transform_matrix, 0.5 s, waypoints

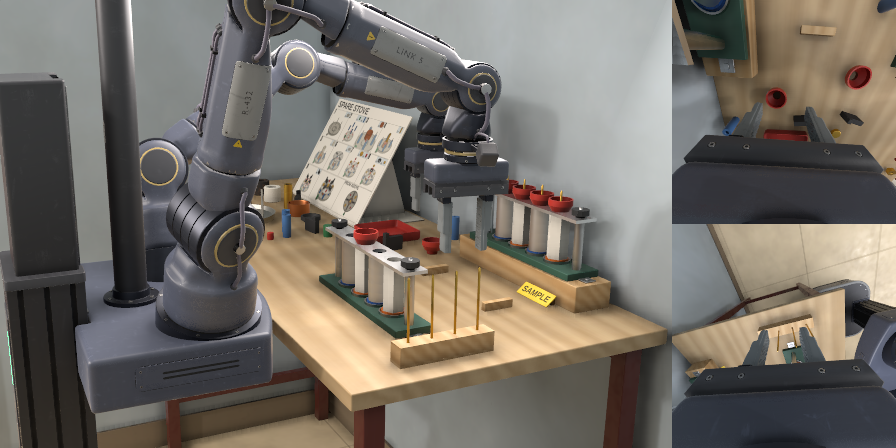R 392 -332 206, 0 0 -100, -99 16 0, 44. L 650 210 118, 0 0 -100, -100 1 0, 61. Base. Camera -245 -1334 549, 39 89 -26, 92 -40 0
right matrix: -0.163 -0.987 0.001 0.392 -0.987 0.163 -0.002 -0.332 0.001 -0.001 -1.000 0.206; gripper: 0.044
left matrix: -0.012 -1.000 -0.001 0.650 -1.000 0.012 0.000 0.210 0.000 0.001 -1.000 0.118; gripper: 0.061
base: 0.000 0.000 0.000

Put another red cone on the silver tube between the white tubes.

right matrix: -0.163 -0.987 0.000 0.392 -0.987 0.163 -0.002 -0.332 0.002 0.000 -1.000 0.206
left matrix: 0.021 -1.000 0.007 0.665 -1.000 -0.021 0.003 0.224 -0.003 -0.008 -1.000 0.041
